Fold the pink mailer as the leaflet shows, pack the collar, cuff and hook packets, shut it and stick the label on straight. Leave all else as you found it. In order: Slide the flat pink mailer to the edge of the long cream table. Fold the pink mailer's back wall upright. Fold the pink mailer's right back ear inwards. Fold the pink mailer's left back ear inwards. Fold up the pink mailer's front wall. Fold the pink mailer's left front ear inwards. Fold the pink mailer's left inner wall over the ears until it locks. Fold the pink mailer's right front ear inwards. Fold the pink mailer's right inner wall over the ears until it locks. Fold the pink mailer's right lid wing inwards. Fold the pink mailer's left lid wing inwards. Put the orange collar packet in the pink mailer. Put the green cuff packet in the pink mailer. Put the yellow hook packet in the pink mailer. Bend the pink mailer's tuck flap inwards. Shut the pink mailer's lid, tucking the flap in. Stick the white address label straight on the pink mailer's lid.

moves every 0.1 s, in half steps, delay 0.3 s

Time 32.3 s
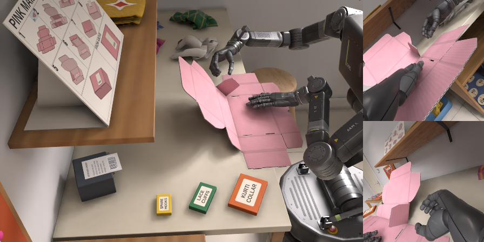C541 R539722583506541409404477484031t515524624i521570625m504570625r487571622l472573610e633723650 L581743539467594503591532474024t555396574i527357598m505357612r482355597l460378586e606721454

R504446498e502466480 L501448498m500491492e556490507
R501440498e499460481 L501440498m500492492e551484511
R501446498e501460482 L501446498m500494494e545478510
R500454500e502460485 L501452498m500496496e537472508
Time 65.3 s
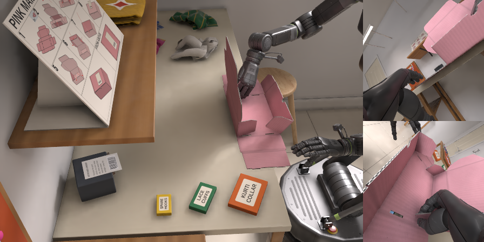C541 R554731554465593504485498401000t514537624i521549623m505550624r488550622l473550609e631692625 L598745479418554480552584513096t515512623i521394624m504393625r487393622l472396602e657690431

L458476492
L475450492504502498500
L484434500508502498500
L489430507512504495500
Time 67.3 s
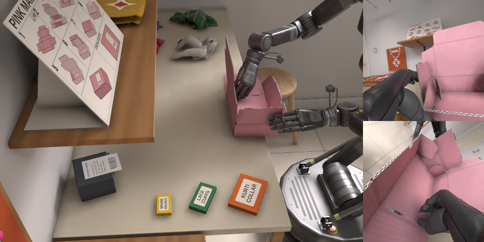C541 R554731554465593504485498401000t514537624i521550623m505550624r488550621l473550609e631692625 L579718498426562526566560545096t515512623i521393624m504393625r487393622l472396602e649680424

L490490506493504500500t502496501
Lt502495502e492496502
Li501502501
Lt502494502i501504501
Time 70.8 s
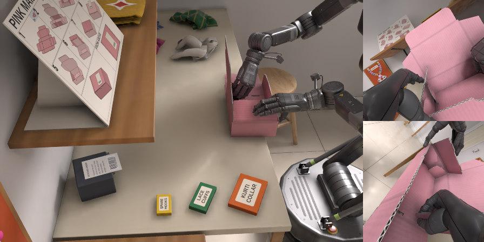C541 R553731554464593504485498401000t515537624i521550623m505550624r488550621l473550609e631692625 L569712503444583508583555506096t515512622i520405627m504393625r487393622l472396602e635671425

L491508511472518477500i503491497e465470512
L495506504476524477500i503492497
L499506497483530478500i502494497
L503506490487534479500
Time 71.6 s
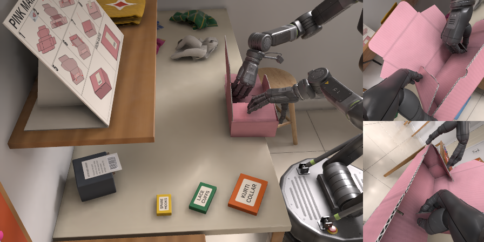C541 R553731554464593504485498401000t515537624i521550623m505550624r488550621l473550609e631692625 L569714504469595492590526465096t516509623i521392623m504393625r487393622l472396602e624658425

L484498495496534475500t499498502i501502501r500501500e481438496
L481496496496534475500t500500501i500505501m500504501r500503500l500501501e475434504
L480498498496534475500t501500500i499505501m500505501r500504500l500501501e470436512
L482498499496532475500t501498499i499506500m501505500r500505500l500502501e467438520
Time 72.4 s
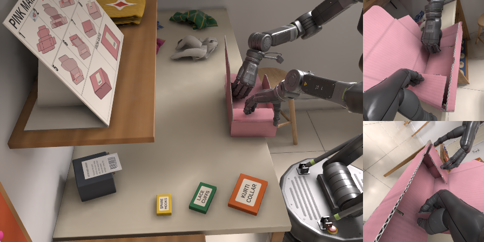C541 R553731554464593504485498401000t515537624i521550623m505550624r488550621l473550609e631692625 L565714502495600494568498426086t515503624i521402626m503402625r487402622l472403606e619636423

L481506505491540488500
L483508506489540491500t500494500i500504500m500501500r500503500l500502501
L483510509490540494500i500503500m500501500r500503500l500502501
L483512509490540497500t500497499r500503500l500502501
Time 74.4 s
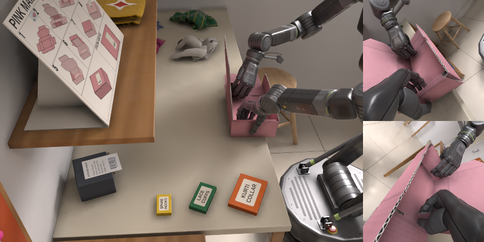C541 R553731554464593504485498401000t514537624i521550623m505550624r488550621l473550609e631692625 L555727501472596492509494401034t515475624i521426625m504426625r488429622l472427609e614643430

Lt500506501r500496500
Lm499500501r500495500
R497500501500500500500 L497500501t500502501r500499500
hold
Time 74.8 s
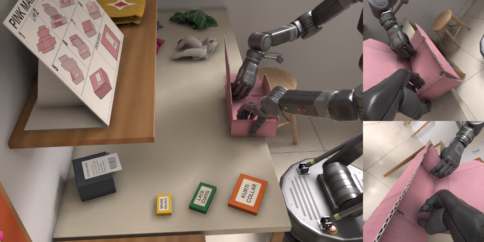C541 R553731554464593504485498401000t514537624i521550623m505550624r488550621l473550609e631692625 L555727501471595492509495401032t515475623i521428625m504428625r488429622l472428609e614644430

hold
Rt501512495i499494497m500496498r500498499 Li499501501
hold
hold
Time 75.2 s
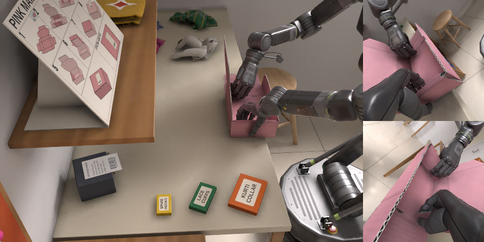C541 R553731554464593503485498401000t515538624i521552624m505551625r488550622l473550609e631692625 L555728501471595492509495401036t515479625i521428625m503428626r488427622l472426609e614644430

L501500498502502501500i500502500
L499500497502502504500t500494500i501504499m501507499r500505500l501505500
L497500494504502505500i501503499m501506499
L495500493506504506500m500501499r500505500l500505500
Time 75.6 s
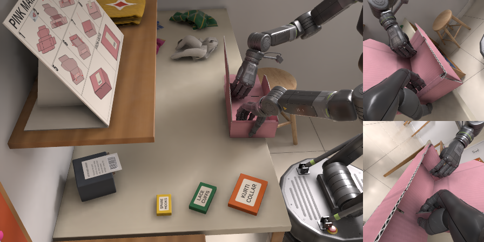C541 R553731554464593504485498401000t515538624i521552624m504551625r488550621l473550609e631692625 L555727501471595492509495401036t515479625i520428626m503428626r488427622l472426609e614643430

L495500493506504506500t500495498i500505499m500501499r500506500l500506500
L495500493506504506500t501482494i499512497m500506498
L495498493504504505500t503471489i499519495m500511497r500505499
L495498493504506505500t503469487i499518494r500507498
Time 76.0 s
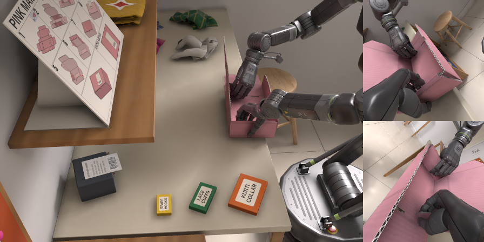C541 R553731554464593504485498401000t514538624i521552624m504551625r488550621l473550609e631692625 L553728500468595496507498400029t515474625i521430626m504430625r488432622l472431609e616645429

L498498496506506506500t503474489i500515495m500508498r501508497
L497498498506504506500t503480492i500513496m501507498r501508497l500503500
L497498498504502505500t503480492i499514496m501508498l500504500
L498498499502502504500t502479491i499515495m501509497l500504500
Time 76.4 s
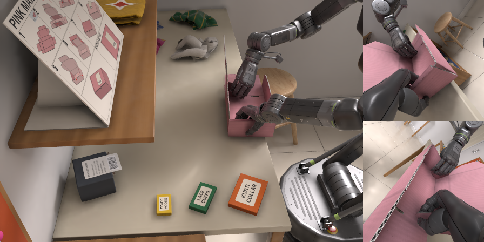C541 R553731554464593504485498401000t514537624i521551624m504550624r488549621l473550609e631692625 L552728498465594500503501400006t516460620i521440623m504438623r487437621l473435609e618648427

Lt502478490i499516494m500510496
L500496500t502477489l501503499
Ll501504499
hold
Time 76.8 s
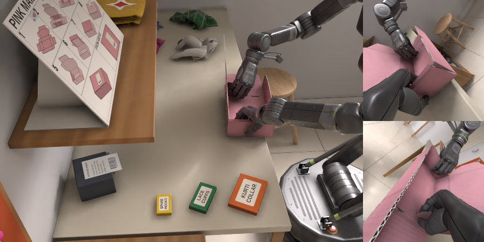C541 R553731554464593504485498401000t515538624i521552624m504550624r488549621l473550609e631692625 L552728498463593504501504400004t516460621i521442624m505440624r488439621l472437610e620651426

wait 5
R504500500 L501498498500498507500t502479492i499513495l501502499
R504498500t501509498i500496499m500498499 L503498499501498514500t501484494i499510496m500507497r500505498
R504496500t500503500i500499500m500499500 L504498500501498526500t501488496i499509497
R502492501t500499500i500501500m500501500r500501500l500501500 L504498500501498533500t500490497i499507498m500506498r500504499l501501500
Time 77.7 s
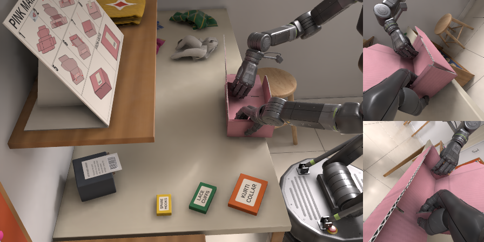C541 R553731554464593504485498401000t515538624i521552624m504550624r488549621l473550609e631692625 L551728498462593503501504400004t516460621i522442624m504440624r488439621l472438609e620651426

R502492501m500501500r500502500l500502500 L506498501500498535500t500491497i499506498m500505498l501500500
R502492501t500498499i500502499m500502499r500502500l500503500 L508498502501498533500t500492498i499504498
Ri500503500m500503500r500503500l500503500 L507502504501498526500t501492498i500503499m501503498l499500500
Rt500494499i500507500m500508500r500507500l500506500 L504510500501498519500m501504498
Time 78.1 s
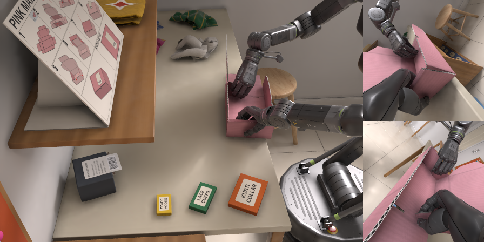C541 R553730554465593504485498401001t514536624i521553624m504551625r488549621l473551609e630692625 L551728498447585503501504400005t515462623i521443624m504441624r488440621l473438609e622650424

Rt501489500i500513501m500515501r500514500l499515500 L501514498499500513500
Rt501488501i500513502r500517501l499514501 L501516498499500509500
Rt501493501i500510501m500511501r500513501l500510501 L501520498500500507500
Rr500507500l500508500 L501526498500498504500
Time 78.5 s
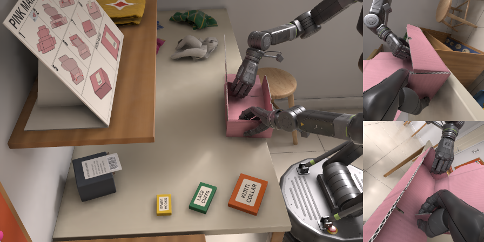C541 R553730554465593504485498401010t514532623i521558624m504557624r488555621l473556609e630692625 L551729498434575502501505400006t515463623i521443624m504441624r488440621l473438609e627656422

Rr500503500 L501528498498500503500
R498500499 L502532497498500503500t502489496i499504498m500502500r500499501
hold
Li500504499
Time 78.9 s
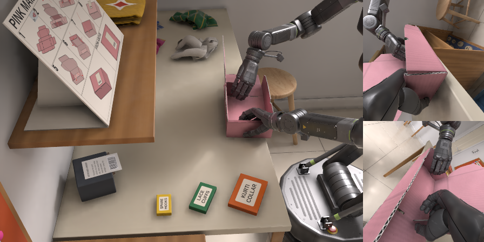C541 R553729555464593504485498401031t515523624i521569625m504570625r488570621l473570609e630692625 L551729499430572503502505400005t514464623i521444624m504442623r488441620l473438609e630660422

Lr500501500
hold
hold
hold
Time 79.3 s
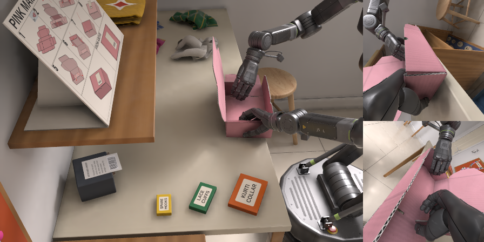C541 R553730554464593504485498401032t515523624i521570625m504570625r488571622l473573609e630692625 L551730499431572503502505400005t513463623i521444624m504442624r488440621l473438609e630661422

hold
R496500502 Lr500502500
R495502501
hold
Li499503499r500502499
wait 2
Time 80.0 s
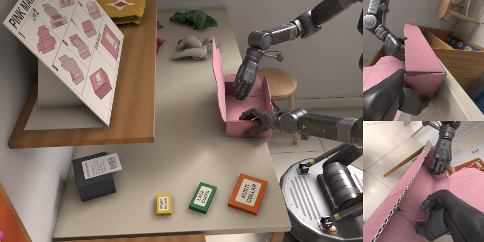C541 R553730555464593504485498401032t515523624i521570625m504570625r488571622l473573609e630692625 L551730499431573503502505400005t513464623i521444624m504442624r487441622l473438609e630660422

L500532496
L500534496
L500536496
L500538496
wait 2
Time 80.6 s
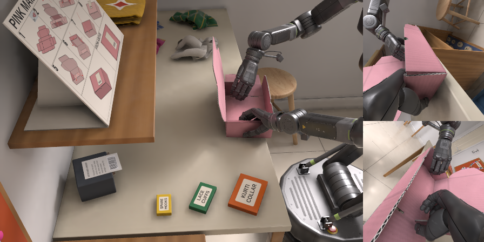C541 R553730555464593504485498401032t515523624i521570625m504570625r488571622l473573609e630692625 L551730499431573503502506400005t513464623i520444624m504442624r487441621l473438609e630660422

hold
hold
hold
R500486500 L500526496t504486495i500505498l500501500
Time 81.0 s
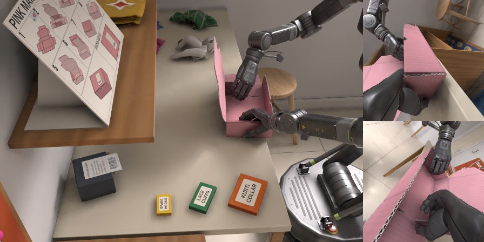C541 R553730555464593504485498401032t515523624i521570625m504570625r488571622l473573609e630692625 L551730499432573502502505400005t512464623i520444624m504442624r487441621l473438609e629661422

R503470502t500499500i500502500m500502500r500502500l500502500 L500518496m500503499
R507450504 L500502496497500505500t501495499i500502500m500501500r500501500l500501500
R513436505t500498500i500503500m500503500r500503500l500503500 L499484497497498501500t500501500i500499500m500499500r500499500l500499500
R521420515t500492500i500507500m500507500r500507500l500507500 L497462498498494492500t500502500i500499500m500499500r500499500l500498500
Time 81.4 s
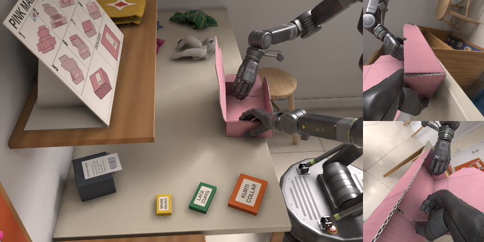C541 R553728555464593504485498401032t515523624i521570625m504570625r488571622l473573609e630691625 L551730499432573502502505400005t512464623i521444624m504442624r487441621l473439609e629661422

R532414525i500507500m500507500r500507500l500507500 L495442501498490483500t500502500i500498500m500498500r500498500l500496500
R538424529496506500500 L495432504497486473500t500502500i500497500m500497500r500497500l500496500
R540446526489514498500 L496432507496484467500t501506500i500493500m500494500r500495499l500493500
R539476520483522497500 L495436509495484465500t502508500i500491500m500492500r500492500l500493500
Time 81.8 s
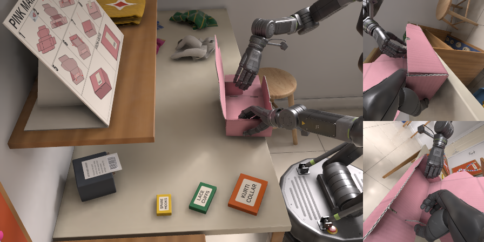C541 R556715557464593504485498401042t515519624i521575625m504576625r488576622l473578609e629689629 L551726498435576499505503400009t512466623i521443624m504441624r487439622l473438609e630660421

R535498516479528500500 L496448511498484464500t502507501i500492501m500493501
R533510510478532499500 L500466521505484464500t502504501i500494501
R533510510478534499500e575532502 L502482532510484464500t501502501
R534510509478534499500 L504494537511482465500
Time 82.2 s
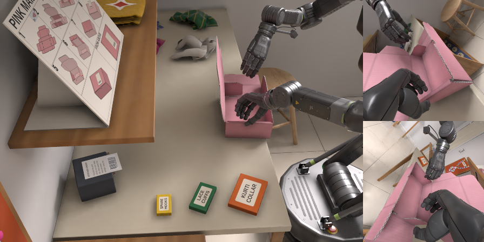C541 R564706561465594500474490404049t515515624i521579625m504579625r488580622l473581609e634687636 L550714499454588491516498401023t513472623i521435624m504434624r487433621l473430609e624652422

R533510510477532500500 L504498537512482468500
R533512510477532500500 L505502535512482468500
R536512510477534500500 L503508534511484469500
R534512509478532499500 L504532533509488477500
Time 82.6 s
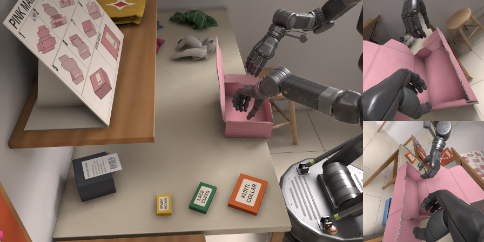C541 R570708563465594493453476415049t515515624i521579625m504579625r488580622l473581609e649693637 L552711505479597493527499404029t514475624i521431625m504431625r487430622l473429609e618649428

R534510509478532499500 L504560528506492485500
R533512510478532499500 L502584524504496493500e494540534
R534512509477534500500 L502592520e496542535
R534512509477534500500 L502576513
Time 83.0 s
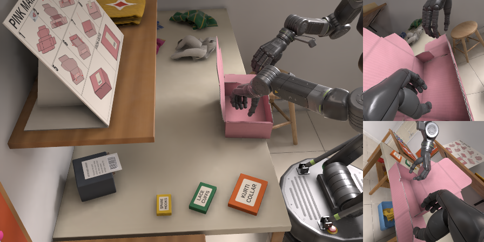C541 R577711565463592486435464433049t515515624i521579625m504579625r488580622l473581609e666698634 L553715512498600499536500407029t514475624i521431625m504431625r487430622l473429609e614652434

R534512509478534499500 L501552505
R534510509478532499500 L500528500
R534512509478532499500 L504528498
R532514509478534499500e584484431 L502530497
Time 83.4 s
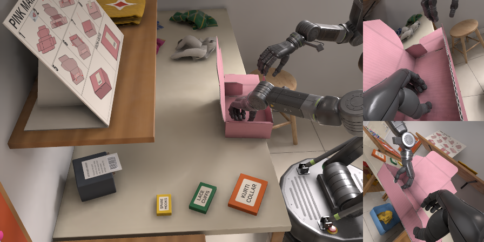C541 R583713567460589479422455457049t515515624i521579625m504579625r488580622l473582609e685701624 L553731516500600500538500407030t515476625i521431625m504431625r487430622l473429609e613660441

R528516507478534499500e576478440
R525516508478532499500e568474447 Lt500497500i501499500
R524520507479528500500e559474442 Lt499496500m500499500
R515534506484520500500e544480449
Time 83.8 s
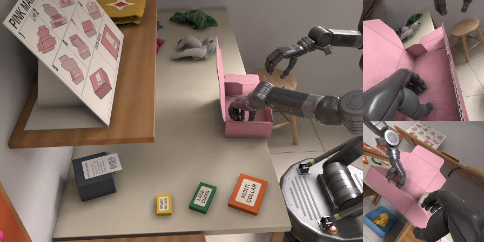C541 R591715568455586475415450483049t515515624i521579625m504579625r488580622l473582609e703699611 L553731516499600500538500407031t515478624i521431625m504431625r487430622l473429609e612661442

R505550503491512499500e524490467 L505530496t499495500
R496550502e505498487 Lt498495500m499499500
R495540501e500500496
R495522501e498500499 Lt498495500i500499501
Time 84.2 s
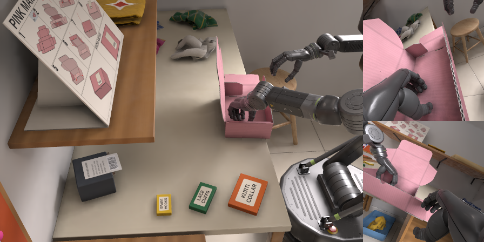C541 R595720570450582472414450504049t515515624i521579625m504579625r488580622l473582609e715695600 L553731516499600500538500407032t516478624i521431625m504431625r487430622l473429609e612661442

Re502500501 Lt498494500
hold
Lm501500500
Lt497493499
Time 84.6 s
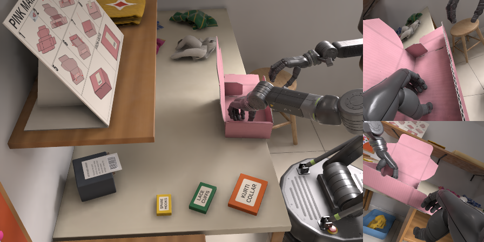C541 R595727570450582473414450506049t515515624i521579625m504579625r488580622l473582609e715695598 L553731516500600499538500407032t516478625i521431625m503430625r487430622l473429609e612661442

R488500500499500497500
R477498500500502496500 Li500498500
R461496500501502491500 Lt497492498
R446494501503502488500e443532502
R437492498505502484500e422538515 Li500499500
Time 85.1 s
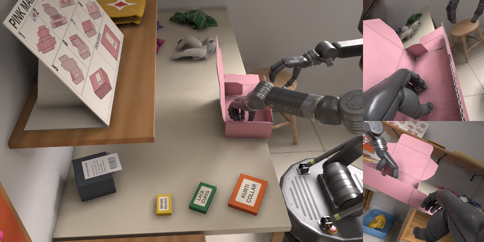C541 R595727570451582472413450506049t515515624i521579625m504579625r488580622l473582609e715695598 L553731516499600500538500407031t516477625i521431626m504430625r487430622l473429609e612661442

R432492493505502480500e409538514 Lt497492499
R435490485506504474500e398538501 Lt498494499
R439488474510504467500m500501500e384534488 Lt499493499i500502500m500501500
R447488460517504463500i500502501e374528482 Lt500489498i500504499m500502499
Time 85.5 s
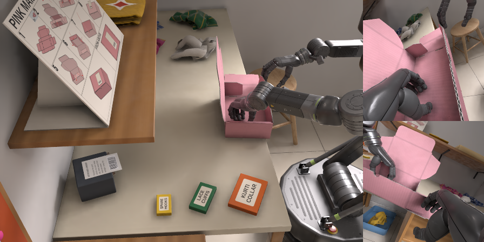C541 R586726569457586475410457506049t515515624i521579625m504579625r488580622l473582609e704701598 L553731516499600500538500407032t516477624i521430625m504430625r487430622l473429609e612661442

R458488450518504464500e374518482 Lt500488498i500505499
R471488446520504465500e381508482
R482490448519504467500i501502500e391500480 Lt500488498m500501500
R490492455516502472500t500506500i501494500m500494500r500494500l500494500e412494481
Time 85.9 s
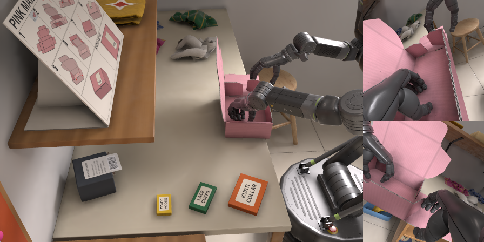C541 R575725565475595482403476506049t515515624i521578625m504579625r488580622l473582609e681708597 L553731516499600500538500407031t516478624i521431625m504431625r487430622l473429609e612661442

R497498466511500481500t500512500i500488500m500489500r500489500l500489500e441494486
R499498474505500487500t500512500i500487500m500488500r500488500l500488500e459494490
R500500477504500489500t500511500i500492500m500488500r500488500l500488500e467494493 Lt499490498i500501500
R498500480503500490500t501500500i500497499m500494500r500493500l500493500e470494496 Lt499491499
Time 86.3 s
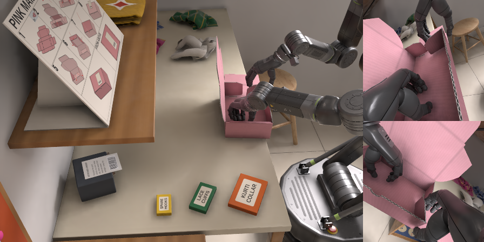C541 R572723555495600495400496507048t515515624i521579626m504578625r488579622l473580609e659709593 L553731516500600499538499407028t516476624i521434624m504433624r487430622l473429609e612661442

R497500482502498492500t501503499i500497499m500502500e474494501
R497500489t502507498i500495498m500503499e482496508
R500500493t501510498i500494499e486498513 Lt499492499i500500501
R500502496t501506498i500496499e489498515
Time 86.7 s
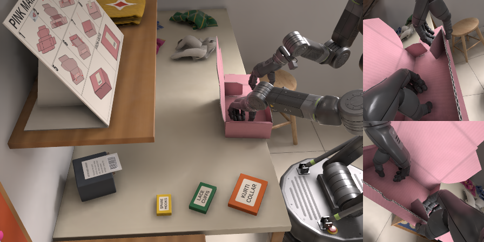C541 R573722550503600499400504507026t514525625i521568626m504564626r488564622l473566609e652707591 L553731516500600499538500407027t516476624i521434624m504433624r487430622l473429609e612661442

R499500497500500500500t501508498i500494499m500497499r500497500l500498500e489496515
R499500497t502508498m500497500e489496515 Lt499492499i500499500
R499500497t502505499i500496499m500498500r500498500e487496514 Lt499493499i500498500
R499500497t502506499e487496514 Lt499494499m500499500
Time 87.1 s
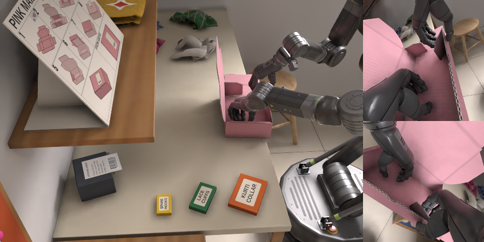C541 R573722548505600499400505507022t514528624i521564625m504567625r488563622l473565609e649707593 L553731516499600499538500407028t516477624i521435625m504433624r487430622l473429609e612661442

R498500496e487496514 Lt499495500m500499501
R499500497i500498500m500498500r500498500l500498500e487496514 Lt499493500
R499500497e487496514 Lt499490499i500501500m500501500
Ri500497500e489496510
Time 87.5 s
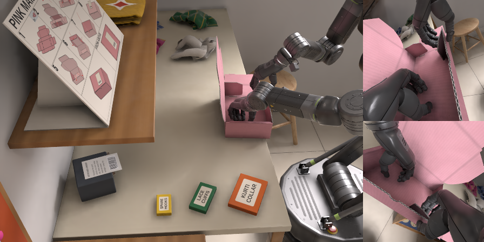C541 R574722547505600500400505507017t515530623i521561624m504564624r488561622l473563609e646706596 L553731516500600499538500407028t516476624i521435624m504433624r487430622l473429609e612661442

Rt501500500i500499500m500501500 Lt499491499i500500501
Ri500499500m500500501r500498500l500498500 Lt499493499i500499500
Lt499494499m500499500
Rt500501500m500499500 Lt499495499i500498500
